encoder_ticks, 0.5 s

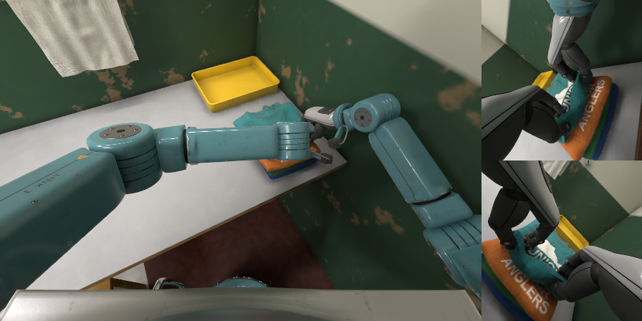R joints 33 29 -25 96 41 -67 -5, 551 -204 99, 7 3 -100, 86 51 7, 2, tips 18 40 123, 22 57 125, 4 57 124. L joints 70 -6 -90 77 23 -82 83, 495 -109 99, 6 3 -100, -100 6 -6, 3, tips 17 -40 122, 21 -59 125, 4 -57 124. Torso joints 330. Base. Head 0 56. Camera 131 0 594, 56 0 -83, 0 -100 0
2425,2382,1767,3141,2515,1286,1988,2,18,40,123,22,57,125,4,57,124,2840,1978,1022,2920,2312,1111,2998,3,17,-40,122,21,-59,125,4,-57,124,330,0,0,2048,2048,2687

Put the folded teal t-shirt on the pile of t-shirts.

2422,2385,1767,3141,2518,1280,1988,0,16,42,121,21,57,123,4,62,124,2836,1973,1022,2916,2313,1111,2998,0,16,-40,121,20,-58,124,4,-62,124,330,0,0,2048,2048,2686
